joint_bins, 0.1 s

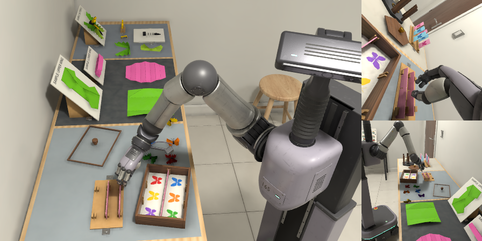R joints 146 7 -47 128 -74 59 18, 411 -344 88, 28 -12 -95, 87 44 20, 15, tips 12 26 105, 20 53 105, 5 53 106, -8 34 55. Torso joints 672. Base. Camera 766 401 982, -47 -62 -62, -81 59 3

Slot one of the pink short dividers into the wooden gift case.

128 130 130 127 137 124 134 47 128 128 128 128 128 128 128 128 128 128 128 128 128 128 128 128
